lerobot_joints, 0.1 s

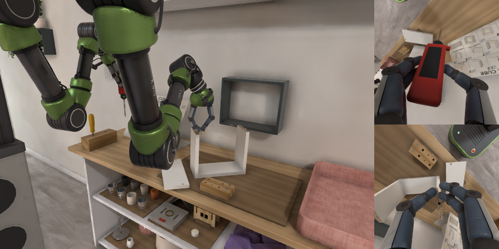R joints -20 14 114 -38 -105 -133, 528 -126 1033, 0 -1 -100, -71 70 -1, 1, tips 0 -8 144, 12 13 145, -12 8 147. L joints 15 17 140 0 -113 -138, 503 271 1175, 29 -37 -88, 70 71 -7, 35, tips 0 19 141, 12 -33 148, -12 -32 148. Torso joints 685. Base. Camera -209 -552 1314, 79 53 -30, 56 -83 1
{"right_j1.pos": -20.3, "right_j2.pos": 14.2, "right_j3.pos": 114.5, "right_j4.pos": -37.5, "right_j5.pos": -105.1, "right_j6.pos": -132.9, "right_grip.pos": 1, "right_thumb_x.pos": 0.0, "right_thumb_y.pos": -7.7, "right_thumb_z.pos": 144.5, "right_index_x.pos": 11.5, "right_index_y.pos": 13.4, "right_index_z.pos": 145.1, "right_middle_x.pos": -11.5, "right_middle_y.pos": 8.3, "right_middle_z.pos": 146.8, "left_j1.pos": 15.0, "left_j2.pos": 17.1, "left_j3.pos": 139.6, "left_j4.pos": 0.4, "left_j5.pos": -112.7, "left_j6.pos": -138.5, "left_grip.pos": 27, "left_thumb_x.pos": 0.0, "left_thumb_y.pos": 19.4, "left_thumb_z.pos": 141.0, "left_index_x.pos": 11.5, "left_index_y.pos": -32.7, "left_index_z.pos": 147.8, "left_middle_x.pos": -11.5, "left_middle_y.pos": -31.9, "left_middle_z.pos": 147.8, "t1.pos": 684.6, "forward.pos": 0.0, "left.pos": 0.0, "turn_left.pos": 0.0}

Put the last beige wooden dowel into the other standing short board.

{"right_j1.pos": -20.4, "right_j2.pos": 14.4, "right_j3.pos": 114.0, "right_j4.pos": -37.5, "right_j5.pos": -105.0, "right_j6.pos": -132.7, "right_grip.pos": 0, "right_thumb_x.pos": 0.0, "right_thumb_y.pos": -1.2, "right_thumb_z.pos": 141.6, "right_index_x.pos": 11.5, "right_index_y.pos": 13.5, "right_index_z.pos": 145.0, "right_middle_x.pos": -11.5, "right_middle_y.pos": -2.5, "right_middle_z.pos": 142.0, "left_j1.pos": 15.0, "left_j2.pos": 17.2, "left_j3.pos": 139.6, "left_j4.pos": 0.5, "left_j5.pos": -112.9, "left_j6.pos": -138.5, "left_grip.pos": 16, "left_thumb_x.pos": 0.0, "left_thumb_y.pos": -13.3, "left_thumb_z.pos": 121.3, "left_index_x.pos": 11.5, "left_index_y.pos": 1.9, "left_index_z.pos": 136.3, "left_middle_x.pos": -11.5, "left_middle_y.pos": 0.8, "left_middle_z.pos": 137.4, "t1.pos": 684.7, "forward.pos": -0.1, "left.pos": 0.0, "turn_left.pos": 0.0}
